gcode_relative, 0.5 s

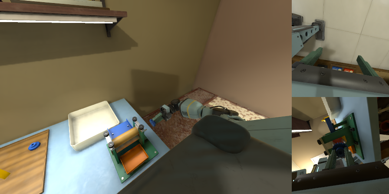R 425 -345 928, -2 98 -19, -13 -19 -97, 26. L 14 323 417, -1 0 -100, 2 100 0, 110. Base. Camera 102 -50 1446, 67 -46 -59, -57 -82 0

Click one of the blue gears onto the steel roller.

T1 G91 G1 X-0.1 Y17.1 Z-34.3 A10.2 B-6.4 C-0.1 S0.0
